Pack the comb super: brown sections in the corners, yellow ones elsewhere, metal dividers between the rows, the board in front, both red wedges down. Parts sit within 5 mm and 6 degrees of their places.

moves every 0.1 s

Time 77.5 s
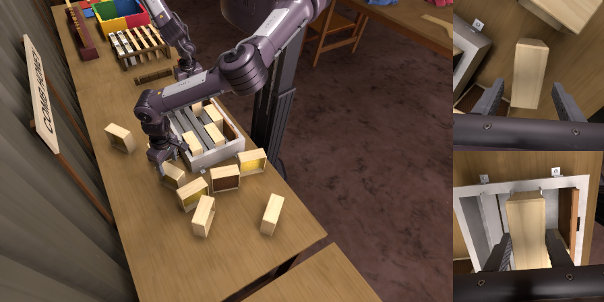C551 R462689482500600500587500549045e419584532 L449695389500600500452500412065e512587382

R501529500 L501507501500502500500
R501524500 L501513501500505500500
R501517501 L501515501
R501511501 L501513501
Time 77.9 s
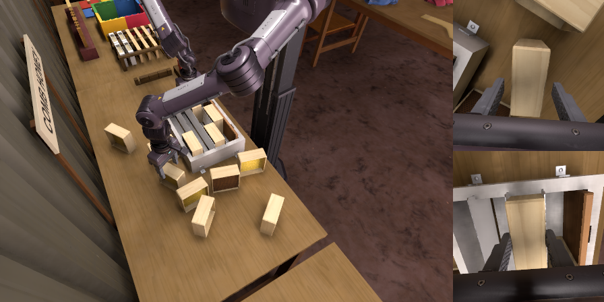C551 R462698482500600500587500548045e421590531 L449701389501600500448500414065e511590384

R501505500 L502507501500500501500
hold
R502500500
R502500500500500500512 L501499500500500500460
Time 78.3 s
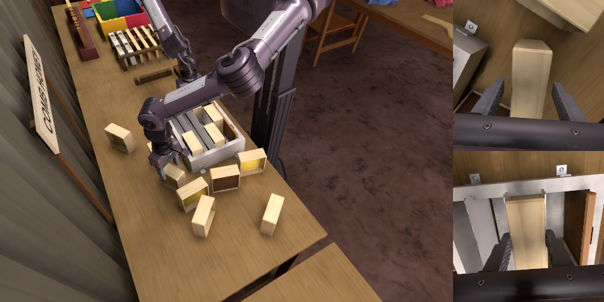C551 R463700482500600500587500548045e421590531 L449703389500600500448500414065e511591384

L501499500500500500460
L501499501500500500460
hold
L501499501500500500460
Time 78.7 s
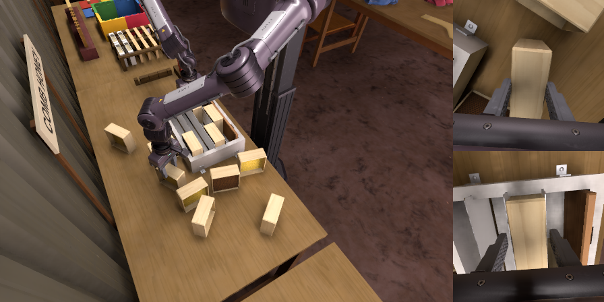C551 R463700482500600500587500548057e421591531 L449703389500600500448500414045e511591385

L502499500500500500490
R500497501 L502498500500500500490
R500489501 L501490501500500500490
R500481501 L501479501
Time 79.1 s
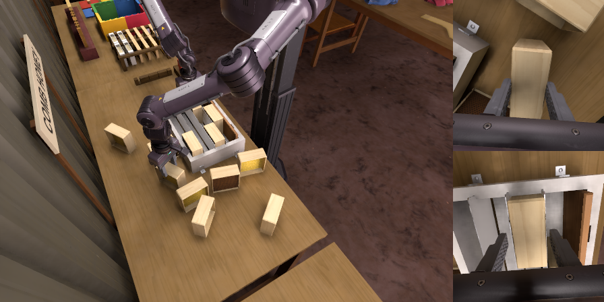C551 R462697482500600500587500549057e421590532 L449700390500600500448500414045e511590384

R497475506e495484507 L501465500
R491474513 L502455501
R484481521 L503449505500501500500e506473487
R478489529 L504449511500502500500
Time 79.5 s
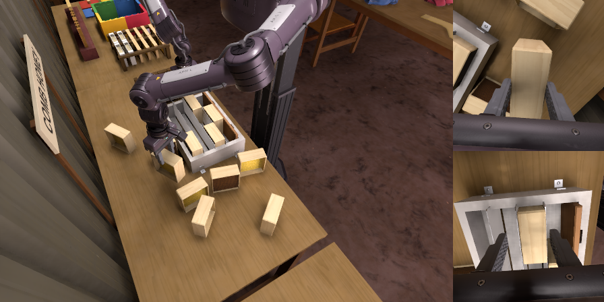C551 R457687489500600500587500549057e419582540 L450680391499600500447499415045e515580377

R472493536 L506455522500505500500
R468493540 L509464534500508499500
R467493542 L511477544500510499500e492485503
R467493542 L513489549500511500500e488487506
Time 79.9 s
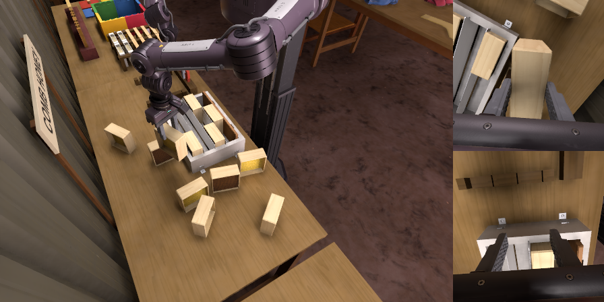C551 R442685507500600500587500549057e426574564 L453667407500600499437499422045e516572375

R468493541 L514498551500512500500e485497510
R468492540 L515503551500512499500e483503513
R470493536 L515504551501512500500e482506515
R474494532 L514505551501512500500e479501518
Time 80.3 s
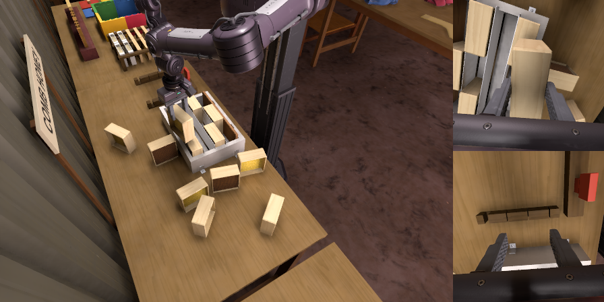C551 R428682524500600500587500549057e438568582 L459668430500600500424500436045e509572380

R481495524 L514504549500512500500e475494522
R488497515 L513503546500511500500
R495498507 L511502538500509500500
L509502529501507500500
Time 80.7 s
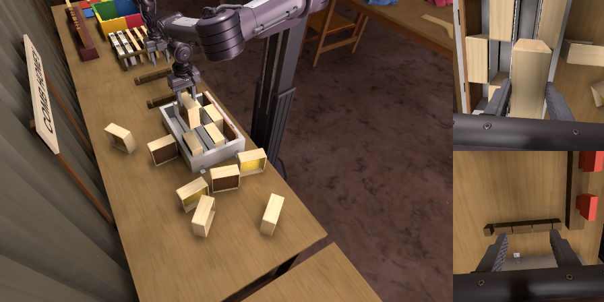C551 R423681530500600500587500549057e443567587 L463669447500600499415499447045e499572390

L506505518501505500500
L504507510
L503505504500501500500
hold
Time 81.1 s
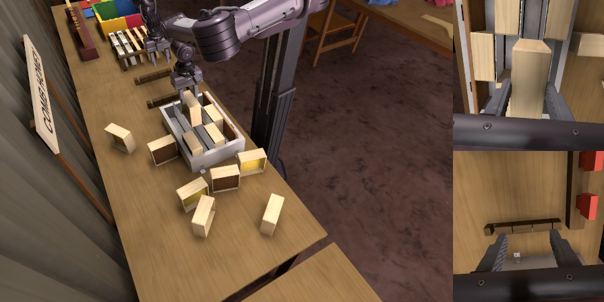C551 R423681530500600500587500549057e443567587 L465672453500600500413500451045e497574393

hold
hold
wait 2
L502499498
hold
